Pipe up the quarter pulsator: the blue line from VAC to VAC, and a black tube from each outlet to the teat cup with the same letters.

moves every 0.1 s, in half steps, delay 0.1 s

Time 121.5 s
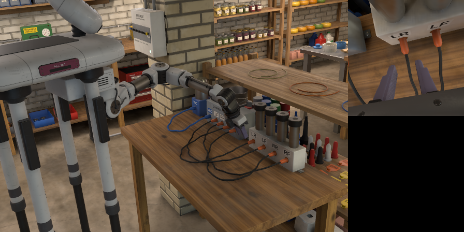C522 R568690643538590520546500411033e475622686

R424432462e467454511
R432432465e473452504
R450446473
R469464483
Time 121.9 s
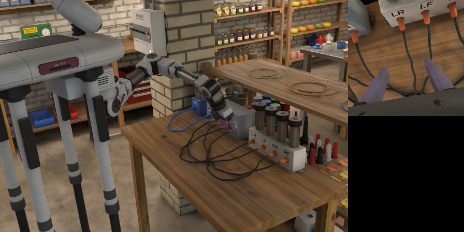C522 R552676635538590520546500411070e468611689

R485484493
R496496497
hold
hold
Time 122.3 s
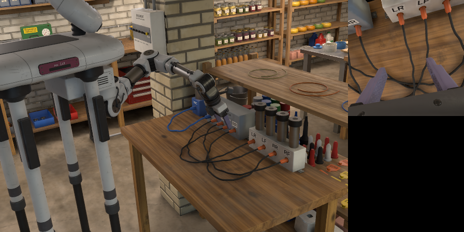C522 R548671633538590520546500411070e466608689

hold
hold
hold
hold
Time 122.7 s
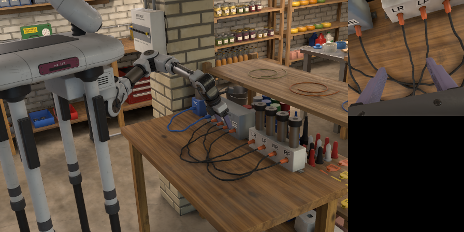C522 R548671633538591520546500411070e466608689

hold
hold
hold
hold
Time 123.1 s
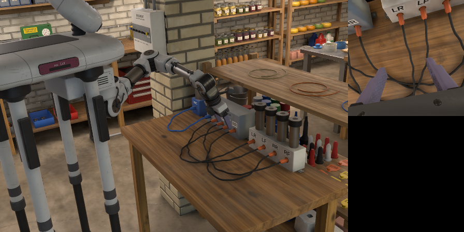C522 R548671633538591520546500411070e466608689

done
